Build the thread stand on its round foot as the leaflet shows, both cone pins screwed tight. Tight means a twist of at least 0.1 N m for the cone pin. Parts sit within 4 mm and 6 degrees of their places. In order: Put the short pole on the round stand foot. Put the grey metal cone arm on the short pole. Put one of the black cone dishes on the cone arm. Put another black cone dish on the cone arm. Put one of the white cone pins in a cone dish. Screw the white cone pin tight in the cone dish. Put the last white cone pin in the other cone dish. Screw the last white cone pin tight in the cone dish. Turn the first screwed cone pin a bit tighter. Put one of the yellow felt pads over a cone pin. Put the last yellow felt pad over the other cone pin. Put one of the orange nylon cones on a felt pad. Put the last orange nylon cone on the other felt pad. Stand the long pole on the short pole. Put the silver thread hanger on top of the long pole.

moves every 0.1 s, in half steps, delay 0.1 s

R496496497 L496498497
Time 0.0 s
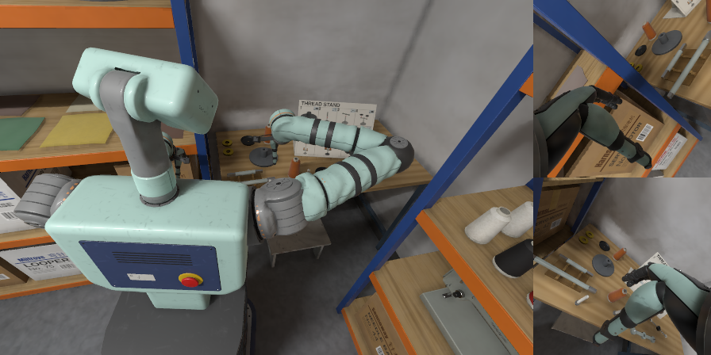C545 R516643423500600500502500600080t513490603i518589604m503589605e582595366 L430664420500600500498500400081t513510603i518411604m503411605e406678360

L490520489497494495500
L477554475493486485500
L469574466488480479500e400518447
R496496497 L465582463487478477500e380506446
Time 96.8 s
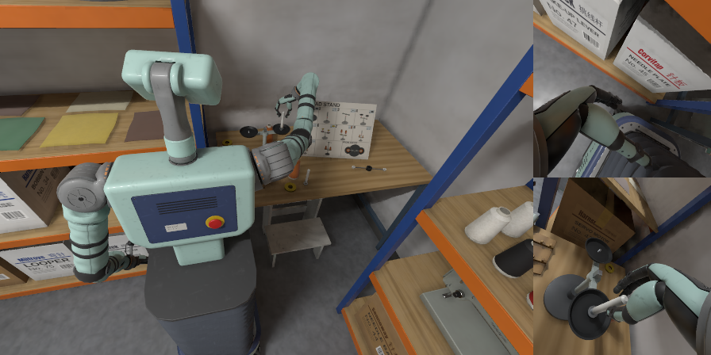C545 R530661518500600501405500531020t513523605i521556605m506556606e542647449 L383790392587543525550419468081t513510603i518411604m503411605e378692336

Rt500506500i500495500m500494500
Rt500506500i500493500m500494500
Rt500506500i500493500m500494500
Rt500500499i500493499m500499499
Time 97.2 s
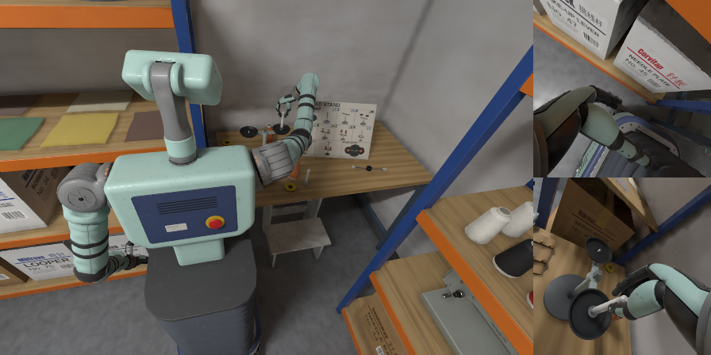C545 R530661519500600500405500531009t513528605i520550606m506550606e542647449 L383790392587543525550419468081t513510603i518411604m503411605e378692336

R501496497500506500500t500504499m499497499
R501498497500546500500t500509498m499495498
R499498498500588500500t501513496i499497498m499493497e509564463
R500496496500604500500t502514495i498496498m500492496
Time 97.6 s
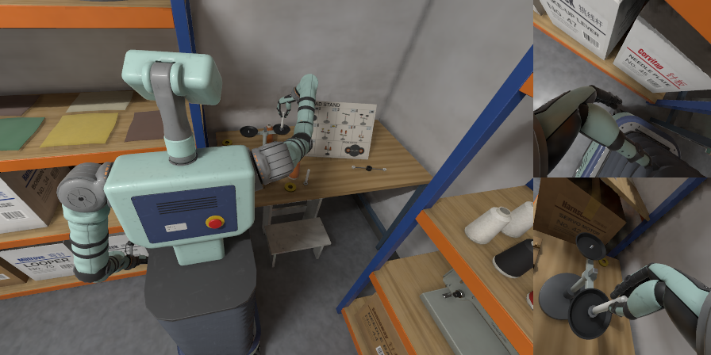C545 R530661519501600500415501553005t512529605i520545605m505549606e543650447 L383790392587543525550419468081t513510603i518411604m503411605e378692336

R498496496500608500500m500491496e500552467
R499496498501608502500t501512496
R497496499501608502500e478528490
R499498498500606500500
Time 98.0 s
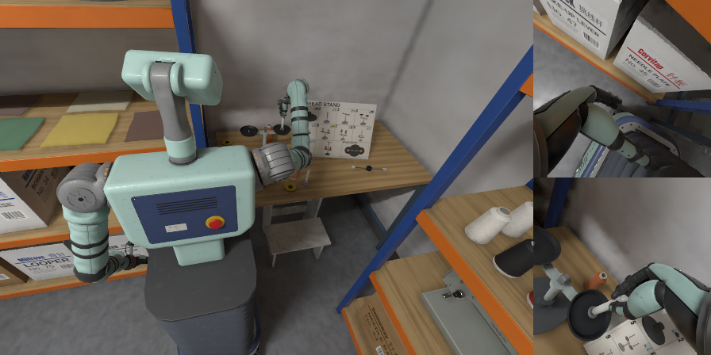C545 R530661518500600500482500598004t513530605i519545605m506549606e543661440 L383790392587543525550419468081t513510603i518411604m503411605e378692336

R499496498500608500500
R499496498500608500500
R499496498499608498500
R499496498499608498500
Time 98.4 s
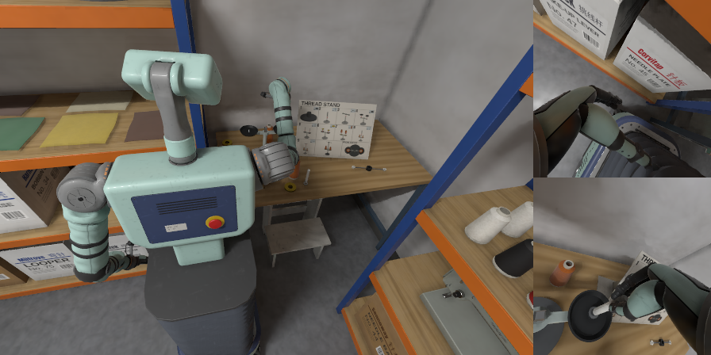C545 R530661519499600501560500580004t512530605i519544605m506549606e531664443 L383790392587543525550419468081t513510603i518411604m503411605e378692336

R499496498499610498500
R498496496497610499500e382440535
R496496495497592499500t501510497i500498499m499493497
R494496496498514496500t500503499i500499500m500498499
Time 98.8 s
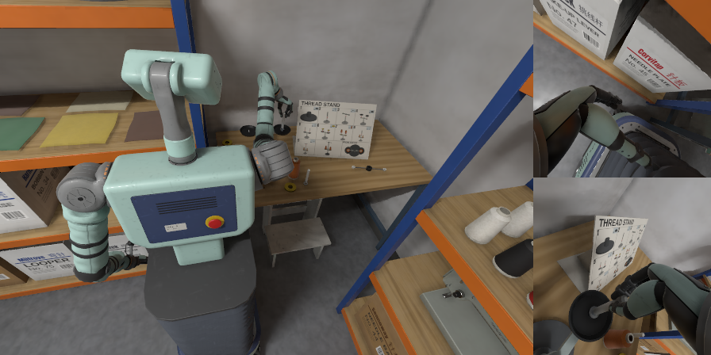C545 R530661519498600501599502510004t512530605i519544605m506549606e507657451 L383790392587543525550419468081t513510603i518411604m503411605e378692336

R499498498498434496500t500499500i500501500m500501500
R503498496499398498500t500499500i500501500m500501500
R503498496500390500500t499498500i500502500m500502500e591548469
R501498497498388501500t499498500i500503500m500503500
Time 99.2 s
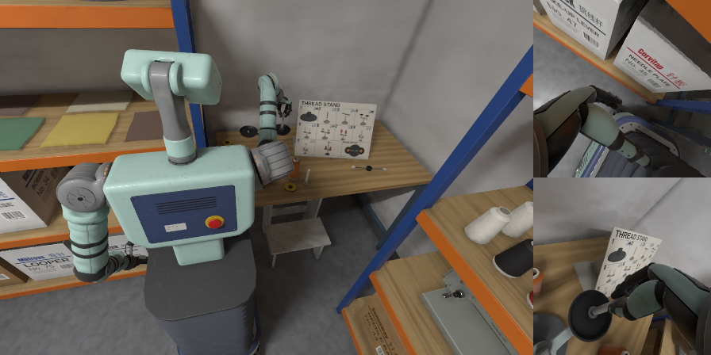C545 R530661518500600501585499553008t513528605i519545605m506551607e511661448 L383790392587543525550419468081t513510603i518411604m503411605e378692336

R500498500497388499500t500495499i500507500m500505499
R500498500500388500500t500494499i500508500m500506499
R501496497499390503500t500496499i500507500m499504499
R501496497499390503500t500499500m499501500
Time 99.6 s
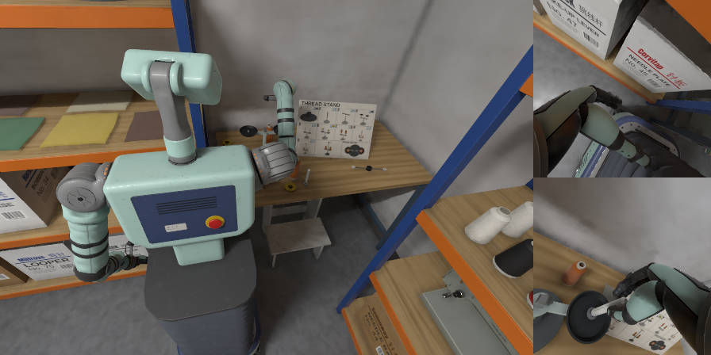C545 R529661518501600500517500599019t512523604i520553605m506556605e530666442 L383790392587543525550419468081t513510603i518411604m503411605e378692337

R502496499499390503500i500502501
R502496499499390503500
R501494497501390502500
R501494497501390502500e501436539
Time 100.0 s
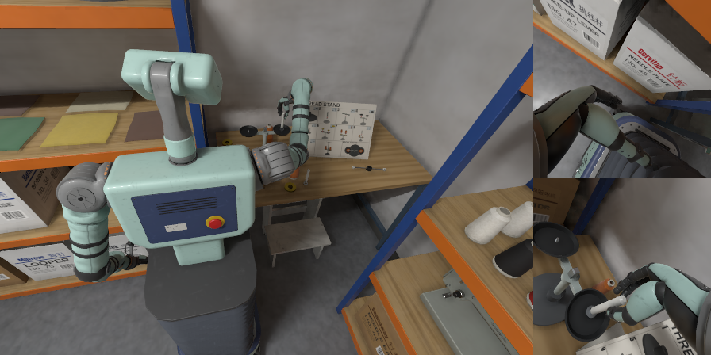C545 R530661518501600499439501579021t512522604i520556606m505556606e540660442 L383790392587543525550419468081t513510603i518411604m503411605e378692337

R499494498501398502500
R497494499501438502500
R499494498501478502500
hold
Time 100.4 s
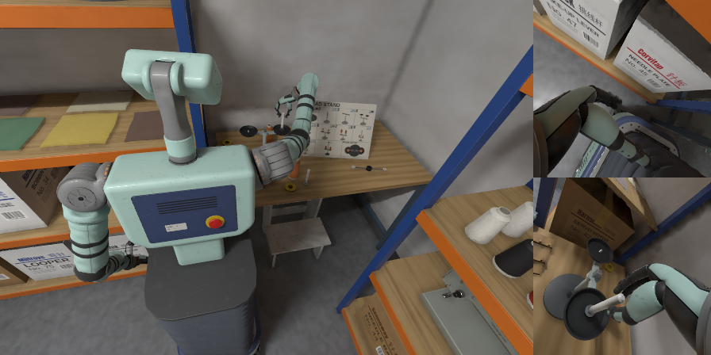C545 R530661519500600500405500531021t512522604i520556606m505556606e540647450 L383790392587543525550419468081t513510603i518411604m503411605e378692336

Rt500503500i500496500m500497500
Rt500505500i500494500m500494500
Ri500494500
Rt500504500i500493499m500494499
